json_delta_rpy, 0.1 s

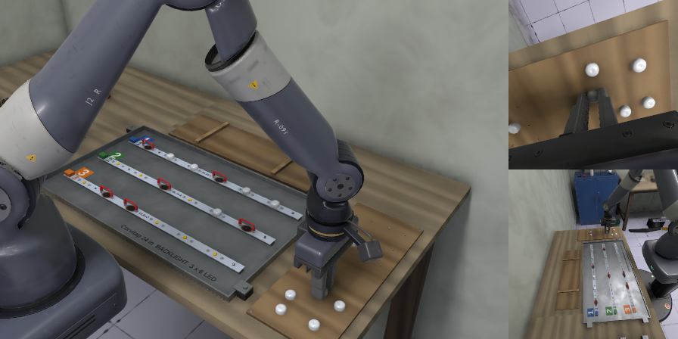R 366 -318 13, 1 0 -100, -100 1 -1, 16. Base. Camera -195 -599 640, 67 50 -55, 60 -80 1

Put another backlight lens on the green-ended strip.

{"arm": {"position": {"x": 0.5, "y": 0.6, "z": 4.6}, "grip": 0.00}}
